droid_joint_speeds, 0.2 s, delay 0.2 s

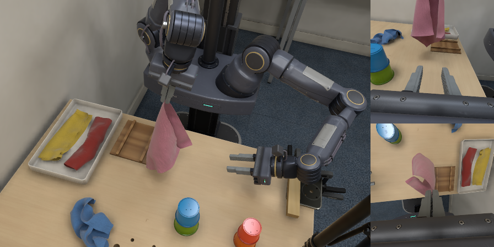R joints -62 47 -50 59 6 97 14, 475 -8 369, 1 -18 -98, 9 -98 18, 2. L joints 74 80 82 93 -29 69 -85, 455 208 138, 3 -95 -33, -100 -3 0, 36. Torso joints 445. Base. Camera 1049 193 988, -63 -16 -76, -31 95 6

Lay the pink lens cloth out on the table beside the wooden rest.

[0.00, 0.00, 0.00, 0.00, 0.00, 0.00, 0.00, 0.97, 0.17, -0.05, 0.01, 0.63, -0.02, -0.69, 0.25, 0.68, 0.000, 0.000, 0.000, 0.00]
